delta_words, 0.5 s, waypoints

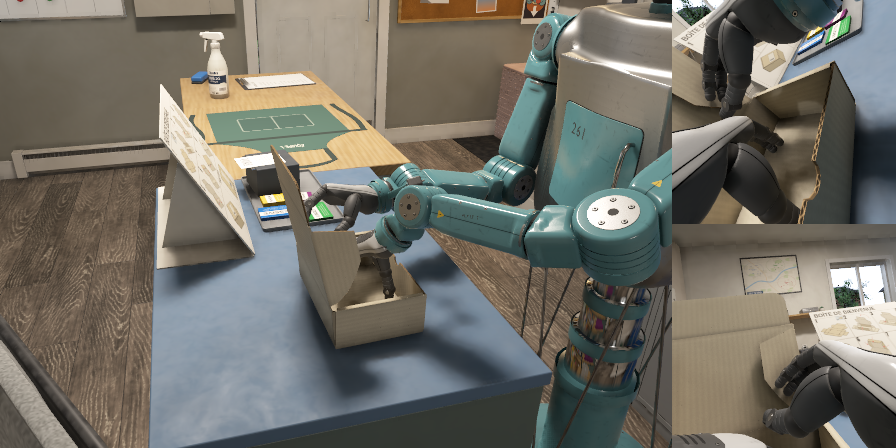R -34 462 887, -47 45 -76, -86 -42 29, 30, tips 15 24 124, 21 69 125, 4 69 126. L 40 565 855, -2 100 0, 91 2 -42, 96, tips 15 10 123, 21 -106 124, 4 -106 125. Base. Camera 1430, 0 45 89, 100 0 0

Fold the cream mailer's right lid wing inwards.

R right 26 away 27 tipaway 1 ccw 4 tipright 3 close 14t500507500i500492500m500491500 L right 4 down 10 near 2 tipright 1 close 10t500497500i500499499m501512502
